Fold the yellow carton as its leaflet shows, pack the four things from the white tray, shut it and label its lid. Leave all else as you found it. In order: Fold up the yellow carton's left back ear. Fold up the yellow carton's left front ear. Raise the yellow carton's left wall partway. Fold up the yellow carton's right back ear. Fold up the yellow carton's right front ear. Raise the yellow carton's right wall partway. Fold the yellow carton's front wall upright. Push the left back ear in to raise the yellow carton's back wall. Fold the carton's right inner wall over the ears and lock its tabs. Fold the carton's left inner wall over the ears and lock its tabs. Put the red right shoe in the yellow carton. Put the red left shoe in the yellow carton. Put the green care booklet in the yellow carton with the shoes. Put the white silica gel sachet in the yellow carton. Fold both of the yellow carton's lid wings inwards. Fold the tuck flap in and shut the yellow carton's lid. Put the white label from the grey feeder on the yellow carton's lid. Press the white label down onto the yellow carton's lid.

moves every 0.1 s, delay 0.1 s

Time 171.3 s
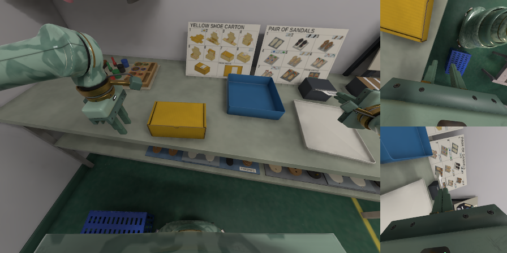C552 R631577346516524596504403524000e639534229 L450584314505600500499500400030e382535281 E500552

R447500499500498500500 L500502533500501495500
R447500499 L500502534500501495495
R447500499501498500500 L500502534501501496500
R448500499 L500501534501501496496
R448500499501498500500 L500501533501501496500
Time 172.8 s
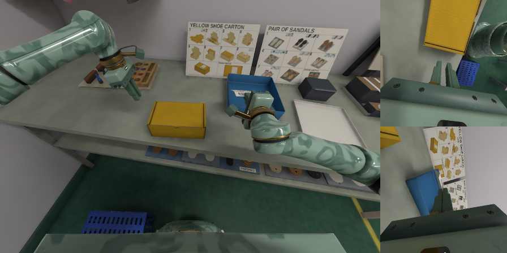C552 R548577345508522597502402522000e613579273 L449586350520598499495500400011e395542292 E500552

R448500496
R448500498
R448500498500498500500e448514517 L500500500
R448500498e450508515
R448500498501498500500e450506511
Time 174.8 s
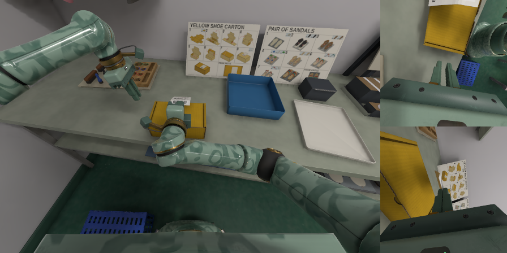C552 R490584341504521598501402521000e558594286 L449586350520598499495500400011e395542292 E500552

R500501500
R498507499501501500500
R497514499502502500500 L503500500
R497518497 L521502501500500502500
R499519496 L540503502500500505500
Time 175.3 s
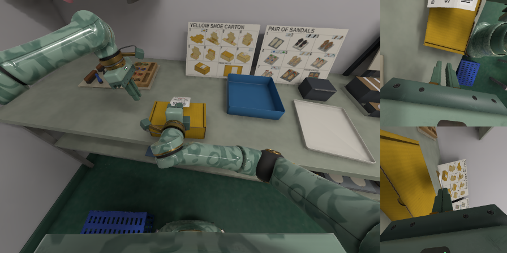C552 R490587342506519598501402519000e557595285 L450586350520598499495500400011e395542292 E500552

R501518496 L551504502500500507500
R501517495 L552504502500500508500
R500516495 L551505501501501507500
R500513495 L551506501501501507500
R500507497 L551510500501500507500
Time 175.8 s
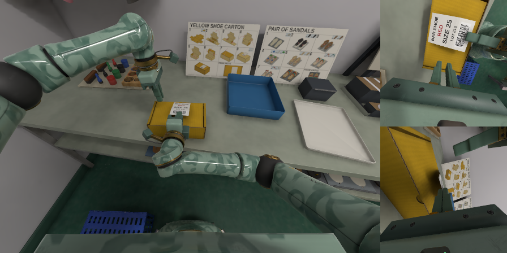C552 R489597340506519598502402519000e558597282 L473589351509600499495500400011e415540302 E500552

L547513498500500507500
L529509498
L510503499501500501500
hold
L499500499
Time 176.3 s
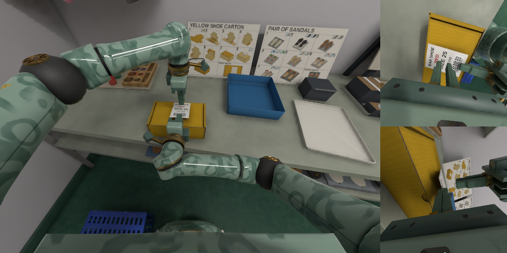C552 R489599339506519598502402519000e558598281 L491593351500600500494500400011e434540306 E500552

R501499499
R503494498e503497503
R504490497
R505497496
R505506496
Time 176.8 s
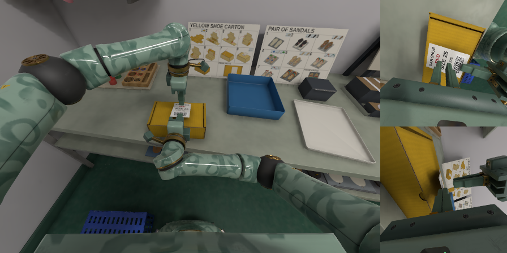C552 R490597338506519598501402519000e559597282 L492593351500600500494500400011e434540306 E500552

R504507497
hold
R500501499
hold
hold
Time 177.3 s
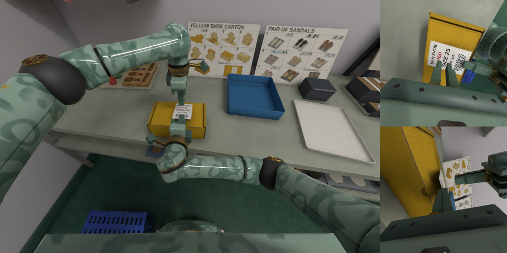C552 R492599337506519598502402519000e560598281 L491593351500600500494500400011e434540306 E500552

hold
L502518511
L504535521
L504535517
L502523507
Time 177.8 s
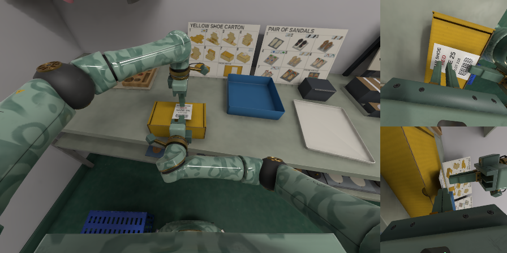C552 R492599337506519598501402519000e560599281 L492600356500600500494500400011e438545307 E500552

L500510500
R499499498500499500515 L500506499
hold
hold
hold
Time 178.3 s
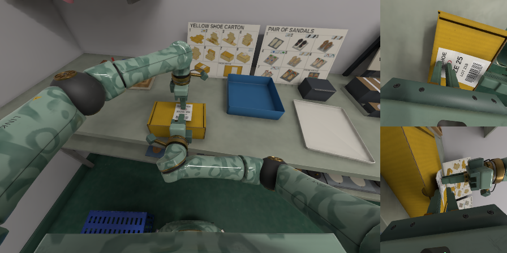C552 R492599338505519598501402519015e561598282 L493605358500600500494500400011e440548307 E500552

R500499499
R500497489
R502494480
R515486483
R530480494 L500504499
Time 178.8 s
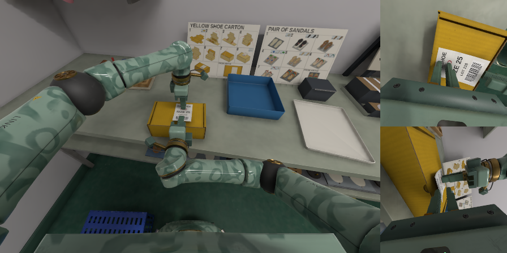C552 R492598333505519598501402519015e561600279 L493605358500600501494501400011e441548307 E500552

R540480505e536494504 L500498498
R544484511500501499517e541488506 L500493494
R544486513e543485505 L499492482
R544488513501500500529 L498496471
R544490513 L498505476
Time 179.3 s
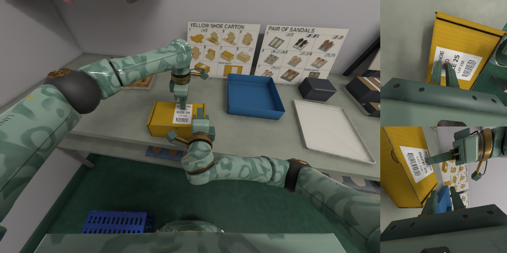C552 R511589334505520598501402520032e578597279 L493603354500600500494500400011e437546306 E500552

R545491513500501500517 L499511488
R546492512e545476494 L500510496
R543493510 L500503498
R527496506 L500497497
L499491493
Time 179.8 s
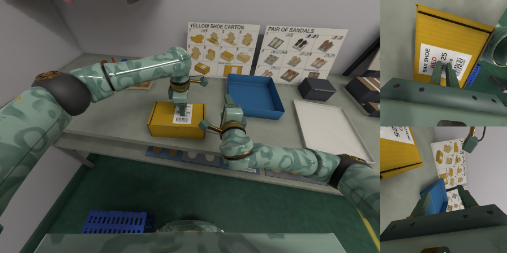C552 R534585341506519598501402519066e602586278 L492606348500600501494501400012e432548306 E500552

R500499500 L498491482499500500500
L498496472
L499505477
L499511489
L500510497
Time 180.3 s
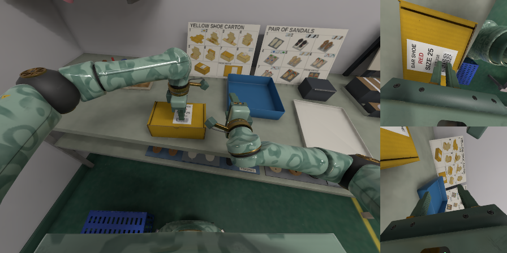C552 R537584342506519598501402519066e605584277 L492604340500600500494500400011e427546305 E500552

L500503499
L500493499
L499482498
L496467496
L491459491500499500500
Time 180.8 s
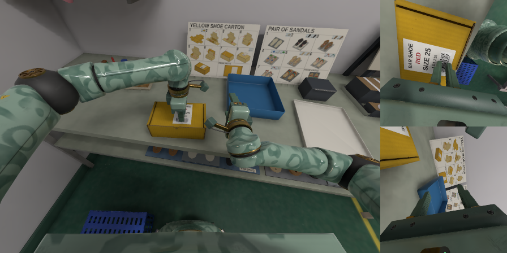C552 R537584342506519598501402519066e604584277 L491603339500600500494500400011e426545305 E500552

L479466481500498500500
L468479471500498500509
L461488465
L459492464499498501519
L460494464
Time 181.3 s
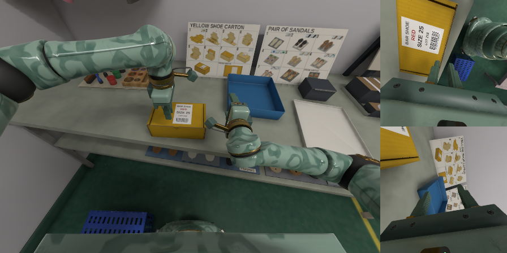C552 R537584342506519598501402519066e605584277 L480588328501600501497501400020e411535301 E500552

L460494464499498500515
L460494464
L460493464499499501515
L460493464499499501500
L463494466499498501500
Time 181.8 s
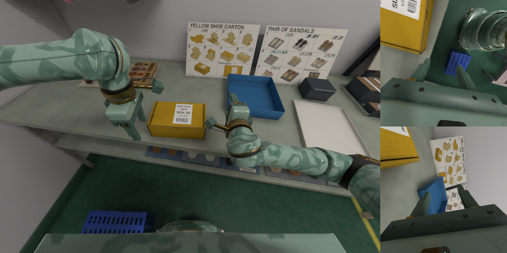C552 R537584342506519598501402519066e605584277 L459585310500600501500501400065e389531287 E500552

L476497478
L491499491
hold
hold
hold
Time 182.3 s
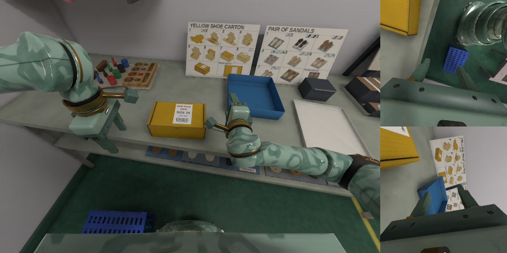C552 R537584342506519598501402519066e604584277 L449584301500600500501500400065e379531277 E500552

hold
hold
hold
hold
hold
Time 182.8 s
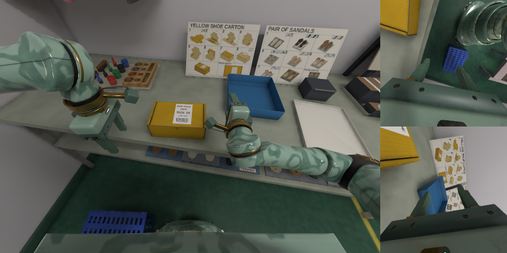C552 R537584342506519598501402519066e604584277 L449584301500600500501500400065e380531277 E500552

hold
hold
hold
hold
hold
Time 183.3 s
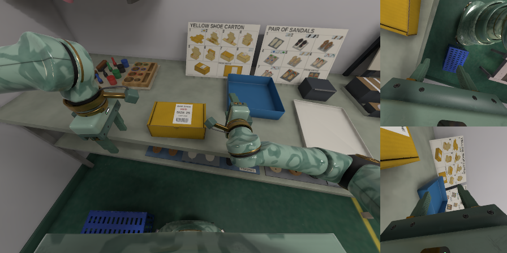C552 R537584342506519598501402519066e604584277 L449584301500600500501500400065e380531277 E500552

done
